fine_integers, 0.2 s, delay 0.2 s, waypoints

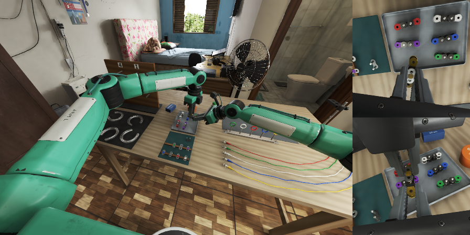R 670 3 97, 31 74 -60, 93 -38 1, 14. L 684 38 118, 0 2 -100, 92 -40 -1, 13. Camera 140 16 517, 76 15 -63, 20 -98 0
66981,291,9663,-20190,-13648,-10223,1379,68436,3769,11820,-26151,-17060,-199,1277

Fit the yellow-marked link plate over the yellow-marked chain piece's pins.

66973,252,9697,-20082,-13762,-10097,0,68468,3546,11392,-26151,-17056,-198,0
